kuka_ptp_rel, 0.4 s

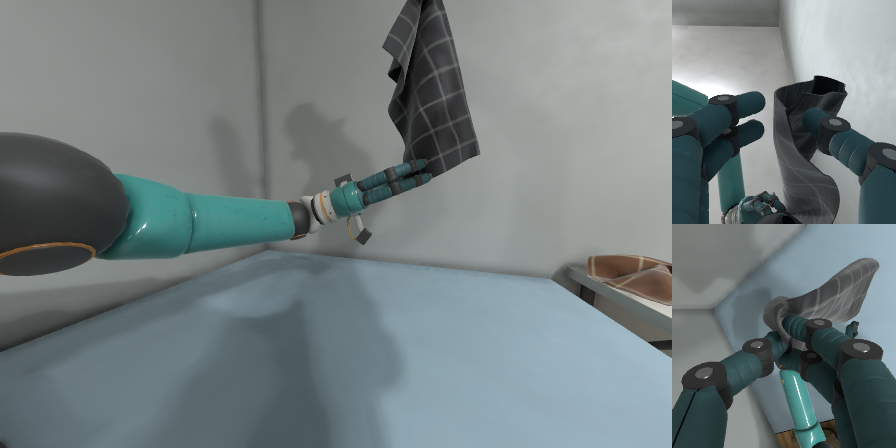R joints 145 59 -69 71 93 -107 -168, 559 -172 508, 51 -1 -86, -72 -55 -42, 0, tips 0 -5 146, 12 7 149, -12 1 146. L joints 89 12 -47 34 -12 76 -11, 556 -173 227, -29 -89 35, 95 -31 -1, 27, tips 0 22 146, 12 -21 147, -12 -22 146. Torso joints 424. Base. Head -5 8. Camera 194 -8 197, 99 -9 -14, -9 -100 0

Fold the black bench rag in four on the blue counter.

R: GRIP(0.2)
L: GRIP(11.9)
L: SET_thumb({thumb_x 0.0, thumb_y -6.9, thumb_z 0.0})
L: SET_index({index_x 0.0, index_y 5.5, index_z 0.0})
L: SET_middle({middle_x 0.0, middle_y 4.4, middle_z 0.0})
